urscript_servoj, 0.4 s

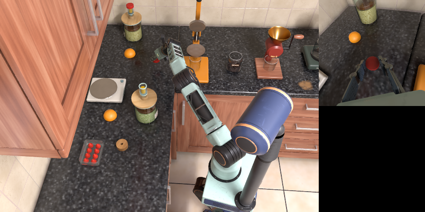R joints 38 62 -36 55 -118 -40 -47, 560 -637 81, 49 -39 -78, -63 -78 0, 46. Torso joints 379. Base. Camera 66 735 1445, 21 -58 -78, -96 -29 -4
servoj([0.6581, 1.0867, -0.6260, 0.9670, -2.0540, -0.6947, -0.8163])
rq_move(169)
set_torso([0.379])
set_base([0.000, 0.000, 0.0000])

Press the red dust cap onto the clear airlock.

servoj([0.5296, 0.8553, -0.6133, 1.2422, -2.0722, -0.7059, -0.9671])
rq_move(187)
